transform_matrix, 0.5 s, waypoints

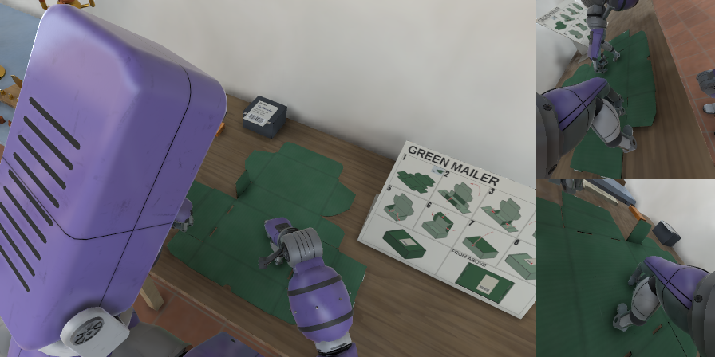R 479 -77 -1, 2 0 -100, 70 71 2, 25, tips 18 19 107, 16 75 108, 6 44 74, -10 40 66. L 377 156 35, -3 6 -100, -41 91 7, 5, tips 16 -19 107, 20 -35 72, 6 -43 74, -10 -40 66. Base. Camera 88 -220 788, 58 26 -77, 48 -88 6
right matrix: -0.711 0.703 0.019 0.479 0.703 0.711 0.003 -0.077 -0.012 0.016 -1.000 -0.001; gripper: 0.025; thumb: 0.018 0.019 0.107; index: 0.016 0.075 0.108; middle: 0.006 0.044 0.074; ring: -0.010 0.040 0.066
left matrix: -0.914 -0.405 -0.026 0.377 -0.406 0.912 0.062 0.156 -0.001 0.067 -0.998 0.035; gripper: 0.005; thumb: 0.016 -0.019 0.107; index: 0.020 -0.035 0.072; middle: 0.006 -0.043 0.074; ring: -0.010 -0.040 0.066
base: 0.000 0.000 0.000

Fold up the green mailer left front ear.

right matrix: -0.708 0.707 0.004 0.478 0.707 0.708 -0.007 -0.078 -0.008 -0.002 -1.000 -0.012; gripper: 0.033; thumb: 0.020 0.016 0.107; index: 0.014 0.084 0.112
left matrix: -0.914 -0.405 0.004 0.382 -0.405 0.914 -0.001 0.128 -0.003 -0.003 -1.000 0.005; index: 0.020 -0.035 0.073
